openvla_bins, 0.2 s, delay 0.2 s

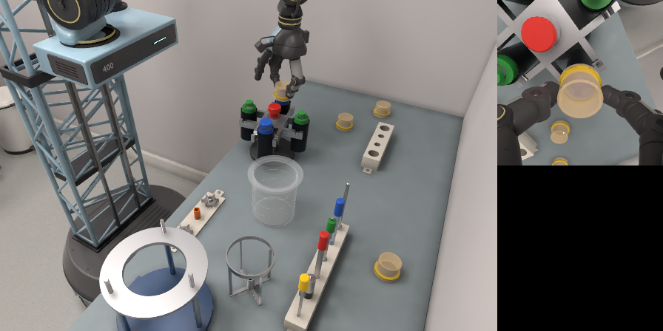R 102 -231 1124, -3 76 65, -49 -57 66, 40, tips 0 -33 175, 30 95 176, 0 31 177, -30 94 176. Base. Camera 746, 0 -76 -65

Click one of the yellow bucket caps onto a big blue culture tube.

128 126 130 128 128 128 43 128 128 128 128 128 128 128 128 128 128 128 128 128 128 128
